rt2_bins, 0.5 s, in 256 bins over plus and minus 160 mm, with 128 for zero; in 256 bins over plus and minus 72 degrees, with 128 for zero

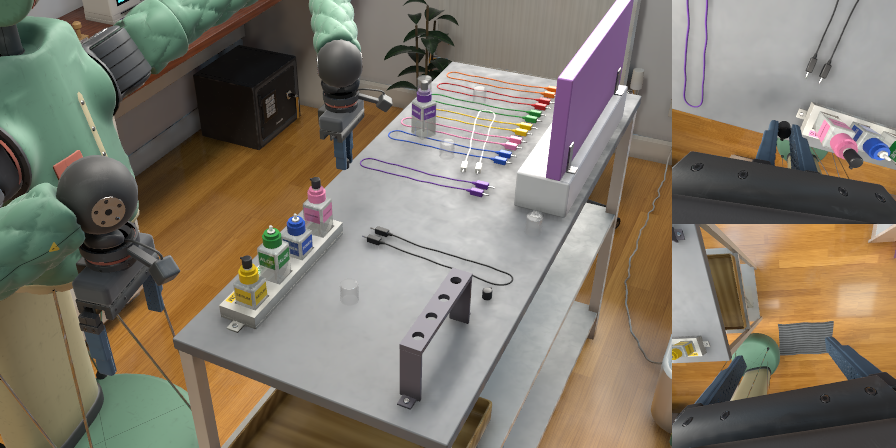R 523 -443 287, 0 0 -100, 0 -100 0, 110. L 564 264 135, 0 0 -100, -10 -100 0, 17. Base. Camera 1051 -1091 998, -29 76 -58, 95 32 -4

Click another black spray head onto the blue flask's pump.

0 128 127 128 128 128 128 0 111 49 162 128 128 125 236 128 128 128
